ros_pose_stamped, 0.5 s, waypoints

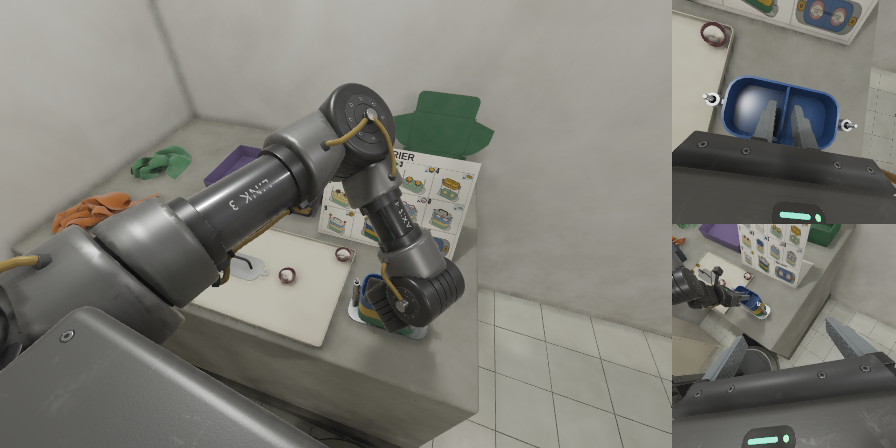R 433 -313 426, 45 55 -71, 77 -63 0, 110. L 487 59 117, 57 7 -82, 12 -99 0, 22. Base. Camera 123 34 708, 62 29 -73, 43 -90 0
right_pose: {position: {x: 0.4334, y: -0.3132, z: 0.4261}, orientation: {x: -0.835, y: -0.395, z: -0.346, w: 0.165}}
right_gripper: {position: 0.1100}
left_pose: {position: {x: 0.4870, y: 0.0590, z: 0.1170}, orientation: {x: -0.952, y: -0.056, z: -0.302, w: 0.019}}
left_gripper: {position: 0.0224}
base: {forward: 0.0000, left: 0.0000, turn_left: 0.000}

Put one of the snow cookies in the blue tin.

right_pose: {position: {x: 0.4330, y: -0.3134, z: 0.4261}, orientation: {x: -0.835, y: -0.395, z: -0.346, w: 0.165}}
left_pose: {position: {x: 0.5203, y: 0.1111, z: 0.1511}, orientation: {x: -0.957, y: -0.193, z: -0.217, w: 0.013}}
left_gripper: {position: 0.0584}
